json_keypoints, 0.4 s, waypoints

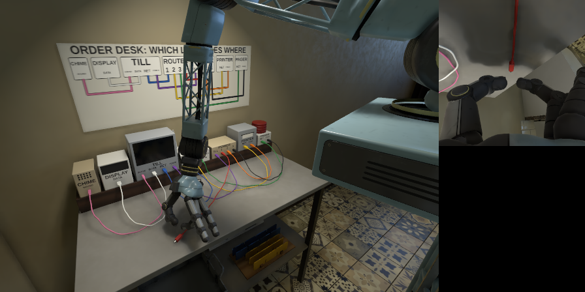R 542 289 851, -20 45 -87, -95 -30 6, 16, tips 0 -21 158, 30 125 157, 0 19 160, -30 124 158. Base. Camera 67 530 1366, 68 -62 -40, -68 -73 -2
{"arm": {"points": [565.3, 235.3, 955.1, 559.2, 294.9, 849.5, 524.6, 284.0, 851.7], "thumb": [0.0, -21.1, 157.7], "index": [30.3, 124.7, 156.8], "middle": [0.0, 18.6, 160.2], "ring": [-30.3, 123.7, 158.0]}, "base": [0.0, 0.0, 0.000]}

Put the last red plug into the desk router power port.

{"arm": {"points": [565.7, 234.5, 911.2, 560.3, 294.2, 805.6, 525.6, 283.8, 807.7], "thumb": [0.0, -21.6, 157.8], "index": [30.3, 124.4, 157.2], "middle": [0.0, 19.0, 160.1], "ring": [-30.3, 125.7, 155.9]}, "base": [0.1, 0.0, 0.000]}
